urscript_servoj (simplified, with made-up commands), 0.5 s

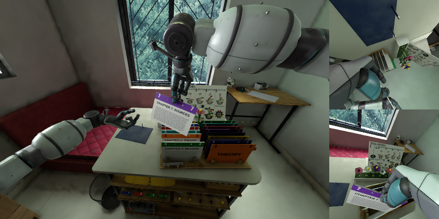R joints 139 36 -88 110 83 -102 116, 689 -53 347, -10 22 -97, 74 -64 -22, 0, tips 21 49 153, 25 68 155, 9 55 79. L joints 80 50 -53 79 -26 73 -79, 778 176 206, 5 -82 58, 21 57 79, 6, tips 21 -39 153, 23 -78 155, 9 -54 93. Torso joints 380. Base. Head 0 32. Camera 243 0 572, 85 0 -53, 0 -100 0
right: servoj([2.4228, 0.6196, -1.5372, 1.9261, 1.4573, -1.7855, 2.0171])
right: rq_move(255)
right: set_thumb([0.021, 0.049, 0.153])
right: set_index([0.025, 0.068, 0.155])
right: set_middle([0.009, 0.055, 0.079])
left: servoj([1.4009, 0.8653, -0.9242, 1.3867, -0.4538, 1.2758, -1.3861])
left: rq_move(242)
left: set_thumb([0.021, -0.039, 0.153])
left: set_index([0.023, -0.078, 0.155])
left: set_middle([0.009, -0.054, 0.093])
set_torso([0.380])
set_base([0.000, 0.000, 0.0000])
set_head([-0.0015, 0.5590])

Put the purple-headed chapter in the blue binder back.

right: servoj([2.3294, 0.5253, -1.4688, 1.6276, 1.6872, -1.7895, 2.3242])
right: rq_move(254)
right: set_thumb([0.023, 0.062, 0.149])
right: set_index([0.027, 0.054, 0.150])
right: set_middle([0.009, 0.055, 0.080])
left: rq_move(241)
left: set_thumb([0.021, -0.039, 0.154])
set_base([0.000, 0.000, -0.0001])
set_head([-0.0025, 0.5617])
